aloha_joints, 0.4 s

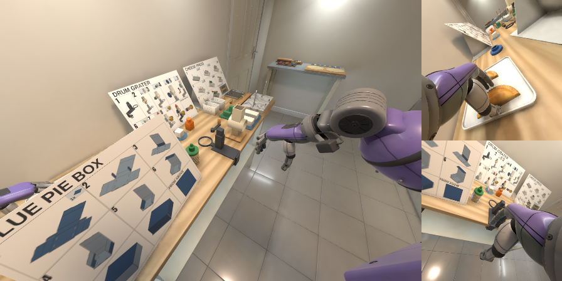R joints 23 70 9 135 73 -76 17, 388 -270 182, -1 0 -100, 91 42 -1, 72, tips 15 3 124, 20 90 126, 4 91 125, -13 92 122. L joints 43 51 3 60 87 -76 -71, 494 475 25, 12 -11 -99, -74 66 -16, 54, tips 15 -13 124, 21 -81 126, 4 -82 125, -13 -82 122. Torso joints 470. Base. Camera 149 -20 507, 73 -18 -66, -24 -97 0
[0.749, 0.882, 0.059, 1.040, 1.520, -1.324, -1.242, 0.56, 0.015, -0.013, 0.124, 0.021, -0.081, 0.126, 0.004, -0.082, 0.125, -0.013, -0.082, 0.122, 0.401, 1.226, 0.151, 2.351, 1.267, -1.331, 0.291, 0.75, 0.015, 0.003, 0.124, 0.020, 0.090, 0.126, 0.004, 0.091, 0.125, -0.013, 0.092, 0.122, 0.470, 0.000, 0.000, 0.000]

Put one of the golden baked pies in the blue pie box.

[0.748, 0.881, 0.058, 1.039, 1.519, -1.322, -1.244, 0.46, 0.015, -0.019, 0.124, 0.021, -0.076, 0.126, 0.004, -0.077, 0.125, -0.013, -0.077, 0.122, 0.401, 1.226, 0.151, 2.352, 1.266, -1.332, 0.292, 0.75, 0.015, 0.003, 0.124, 0.020, 0.090, 0.126, 0.004, 0.091, 0.125, -0.012, 0.091, 0.121, 0.470, 0.000, 0.000, 0.000]
